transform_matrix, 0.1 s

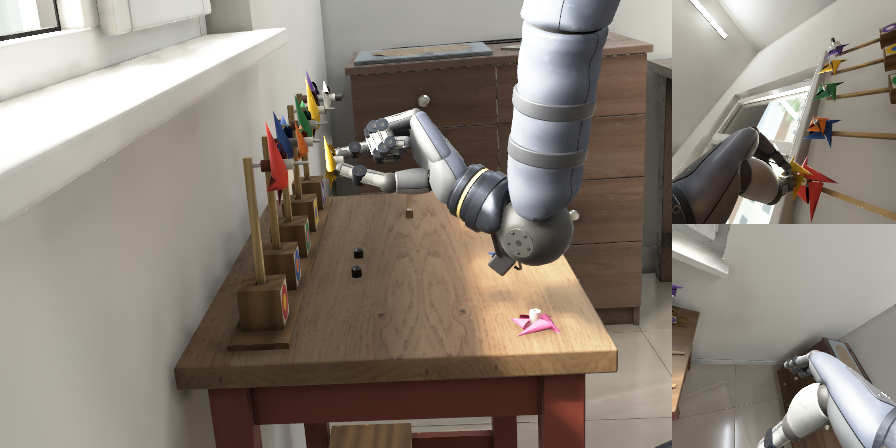R 545 -225 419, 0 0 -100, 100 0 0, 96, tips 15 -12 123, 21 106 124, 4 106 125, -13 107 122, -28 104 102. L 371 564 198, 84 55 1, -40 62 -67, 1, tips 15 -35 125, 16 -56 126, 7 -45 64, -10 -42 58, -22 -42 52. Base. Camera -214 1243 393, 64 -71 -29, -76 -65 -8
right matrix: 0.001 1.000 0.000 0.545 1.000 -0.001 0.000 -0.225 0.000 0.000 -1.000 0.419; gripper: 0.096; thumb: 0.015 -0.012 0.123; index: 0.021 0.106 0.124; middle: 0.004 0.106 0.125; ring: -0.013 0.107 0.122; little: -0.028 0.104 0.102
left matrix: 0.378 -0.398 0.836 0.371 -0.559 0.622 0.549 0.564 -0.739 -0.674 0.013 0.198; gripper: 0.001; thumb: 0.015 -0.035 0.125; index: 0.016 -0.056 0.126; middle: 0.007 -0.045 0.064; ring: -0.010 -0.042 0.058; little: -0.022 -0.042 0.052
base: 0.000 0.000 0.000

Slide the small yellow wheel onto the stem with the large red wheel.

right matrix: 0.001 1.000 0.000 0.545 1.000 -0.001 0.000 -0.226 0.000 0.000 -1.000 0.419
left matrix: 0.398 -0.381 0.835 0.377 -0.540 0.638 0.549 0.569 -0.741 -0.669 0.048 0.198; thumb: 0.016 -0.043 0.122; index: 0.017 -0.047 0.124; ring: -0.011 -0.042 0.058; little: -0.021 -0.041 0.052
